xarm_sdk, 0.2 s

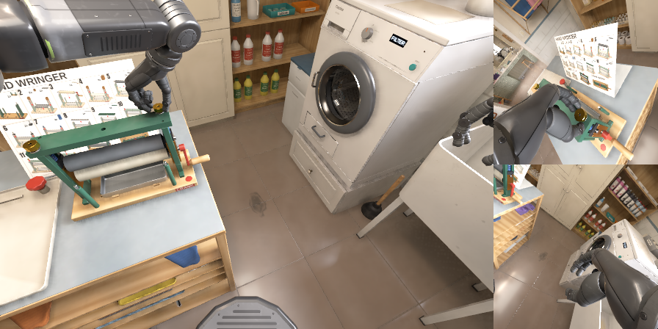R 335 -398 1162, 0 0 -100, 94 34 0, 33, tips 15 23 125, 24 70 126, 6 71 126, -10 40 66, -21 39 60. L 548 228 1095, 0 0 -100, -11 -99 0, 28, tips 13 -26 124, 24 -69 125, 6 -70 125, -10 -40 65, -21 -39 59. Base. Head 0 50. Camera 70 -2 1439, 64 0 -77, 0 -100 0
right.set_servo_cartesian([334.5, -398.2, 1162.2, 180.0, -0.1, 110.1])
right.set_gripper_position(290)
right.move_thumb(15.1, 22.9, 124.7)
right.move_index(24.1, 70.4, 125.6)
right.move_middle(6.3, 70.8, 125.7)
right.move_ring(-10.1, 40.3, 66.2)
right.move_little(-21.2, 39.0, 59.6)
left.set_servo_cartesian([547.8, 227.5, 1094.9, 179.8, 0.2, -6.1])
left.set_gripper_position(250)
left.move_thumb(12.9, -26.2, 123.7)
left.move_index(23.7, -69.2, 125.1)
left.move_middle(6.2, -69.5, 124.9)
left.move_ring(-9.6, -39.8, 64.9)
left.move_little(-21.3, -39.4, 58.8)
base.move(0.0, 0.0, 0.0)
head.move(0.0, 50.0)

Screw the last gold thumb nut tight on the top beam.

right.set_servo_cartesian([336.6, -397.9, 1161.4, 180.0, -0.2, 110.1])
right.set_gripper_position(293)
right.move_thumb(15.2, 22.9, 124.7)
right.move_ring(-10.2, 40.3, 65.9)
right.move_little(-21.4, 39.4, 59.1)
left.set_servo_cartesian([552.0, 225.7, 1093.4, 179.8, 0.3, -6.0])
left.set_gripper_position(324)
left.move_thumb(16.9, -19.2, 124.7)
left.move_index(24.1, -71.1, 125.4)
left.move_middle(6.1, -71.3, 125.5)
left.move_ring(-9.6, -40.0, 65.8)
left.move_little(-21.1, -39.5, 59.9)
